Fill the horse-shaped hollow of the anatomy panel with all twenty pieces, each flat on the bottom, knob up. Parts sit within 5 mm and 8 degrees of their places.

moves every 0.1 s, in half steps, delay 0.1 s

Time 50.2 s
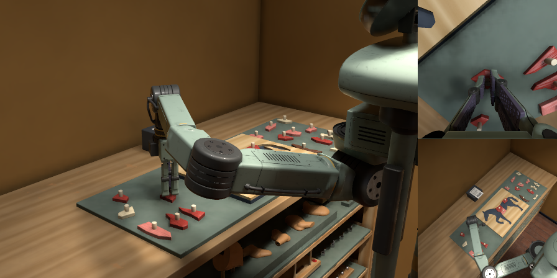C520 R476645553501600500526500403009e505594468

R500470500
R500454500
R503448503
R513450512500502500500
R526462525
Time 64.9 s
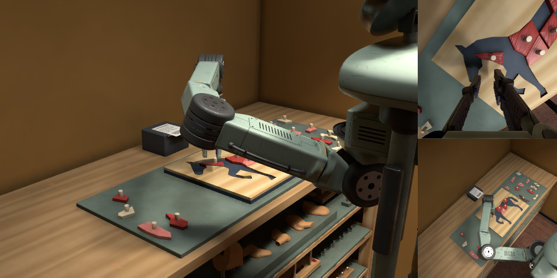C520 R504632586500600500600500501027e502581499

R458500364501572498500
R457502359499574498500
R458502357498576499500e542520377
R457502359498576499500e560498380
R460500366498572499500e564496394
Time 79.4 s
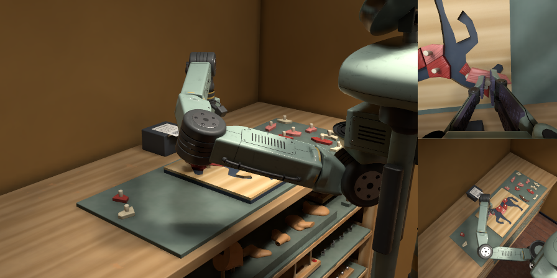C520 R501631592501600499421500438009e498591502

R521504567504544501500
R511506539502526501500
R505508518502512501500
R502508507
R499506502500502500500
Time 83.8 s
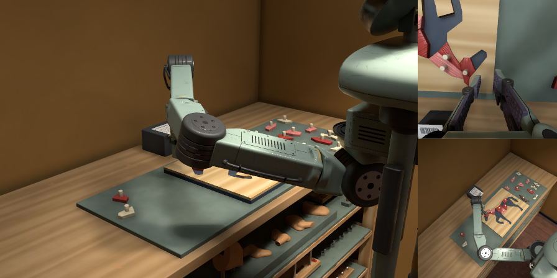C520 R482632584501600501444501417026e498591498

R395500405499422502500
R397500406499424502500
R405502414500430500500
R421506430498440499500
R436510443498452501500
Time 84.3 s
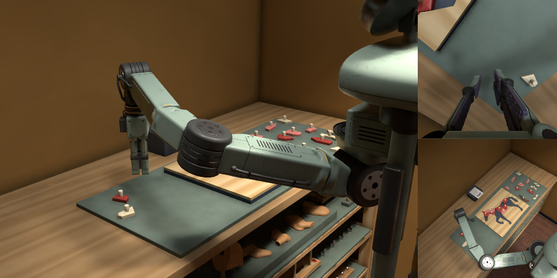C520 R455632559501600501510501401026e501590484

R461516465499470502500
R479522481499482502500
R492522491
R497518497
hold
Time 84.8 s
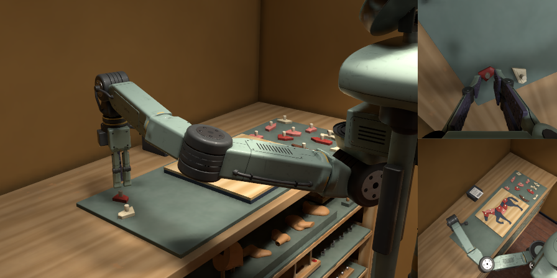C520 R445637550501600500537500407026e501592482

hold
hold
hold
R500506500
R500510500
R498518499
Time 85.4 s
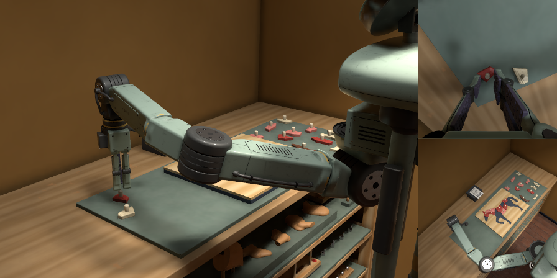C520 R444638550501600500537500407026e501592481

R498520501
R500520500
R500518500
R500514500
R500508500500500500474
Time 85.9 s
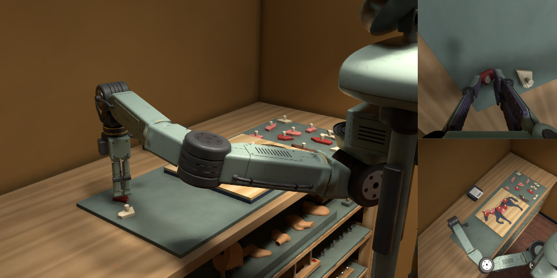C520 R444643550501600500537500407026e500595481

hold
hold
hold
hold
hold
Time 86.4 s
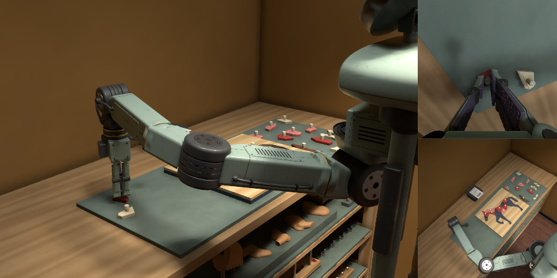C520 R444644550501600500537500407011e500595481

hold
hold
R500498500
R500488500
R500474500
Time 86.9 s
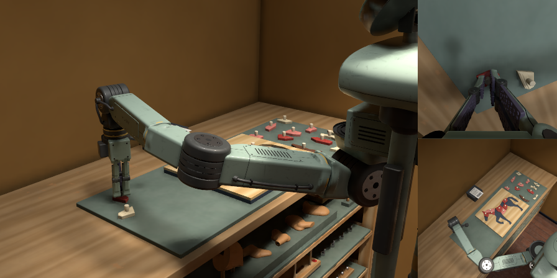C520 R444644550501600500537500407009e500595481

R500458500
R504448501500502500500
R515452507500508500500
R531464516500514500500
R555482525500526500500
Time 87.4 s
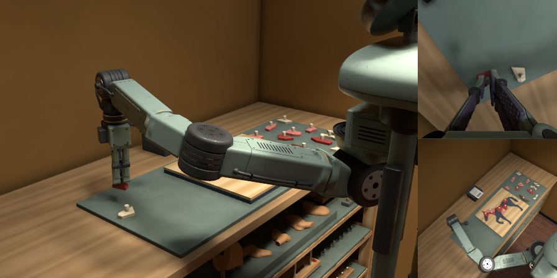C520 R445633550501600500534500406009e501590482

R577494534500538500500
R601500546501550498500
R615498554501556498500
R621500556501558498500
R623500557501560498500
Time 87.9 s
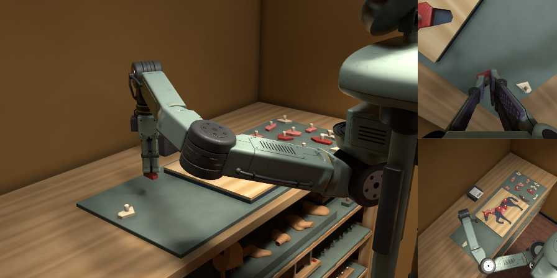C520 R467631561500600500498500400009e502589480

R625500557501562498500
R627500558499562498500
R623500557499560498500
R619500555501558498500
R606500549501552498500
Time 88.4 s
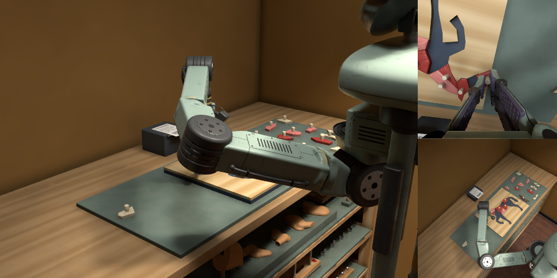C520 R500631575500600500446499416009e500589488

R588500540501542498500
R562504530501530498500
R538506518501518498500
R518508510501510498500
R505508504
